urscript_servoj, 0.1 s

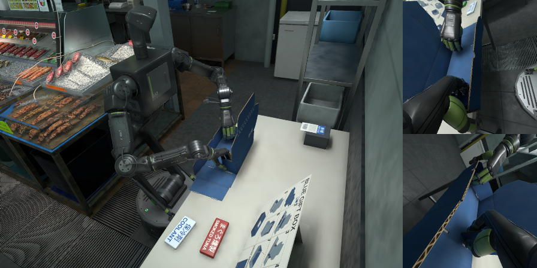R joints 29 36 -44 100 60 -50 -57, 489 -92 19, 45 5 -89, 7 99 9, 0, tips 13 37 123, 20 51 125, 5 51 124, -13 49 121, -29 49 110. L joints 40 47 -59 118 55 -71 6, 380 135 38, -12 16 -98, -57 80 20, 66, tips 15 -6 124, 21 -87 125, 4 -88 125, -12 -90 121, -27 -91 108. Torso joints 438. Base. Camera 849 -871 870, -42 68 -60, 88 48 -7
servoj([0.5050, 0.6214, -0.7763, 1.7512, 1.0554, -0.8712, -0.9917]) # right
rq_move(255) # right
set_thumb([0.013, 0.037, 0.123]) # right
set_index([0.020, 0.051, 0.125]) # right
set_middle([0.005, 0.051, 0.124]) # right
set_ring([-0.013, 0.049, 0.121]) # right
set_little([-0.029, 0.049, 0.110]) # right
servoj([0.6933, 0.8184, -1.0258, 2.0590, 0.9626, -1.2415, 0.0977]) # left
rq_move(79) # left
set_thumb([0.015, -0.006, 0.124]) # left
set_index([0.021, -0.087, 0.125]) # left
set_middle([0.004, -0.088, 0.125]) # left
set_ring([-0.012, -0.090, 0.121]) # left
set_little([-0.027, -0.091, 0.108]) # left
set_torso([0.438])
set_base([0.000, 0.000, 0.0000])

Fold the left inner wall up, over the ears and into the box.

servoj([0.4993, 0.6167, -0.7843, 1.7296, 1.0560, -0.8673, -1.0040]) # right
set_thumb([0.016, 0.051, 0.119]) # right
set_index([0.021, 0.042, 0.122]) # right
set_middle([0.004, 0.049, 0.123]) # right
set_ring([-0.012, 0.048, 0.120]) # right
set_little([-0.028, 0.049, 0.109]) # right
servoj([0.7038, 0.8439, -1.0276, 2.0031, 1.0852, -1.1638, -0.1366]) # left
rq_move(104) # left
set_thumb([0.015, -0.013, 0.124]) # left
set_index([0.021, -0.082, 0.125]) # left
set_middle([0.004, -0.083, 0.125]) # left
set_ring([-0.012, -0.090, 0.122]) # left
set_little([-0.028, -0.093, 0.108]) # left
set_base([0.000, 0.000, 0.0002])
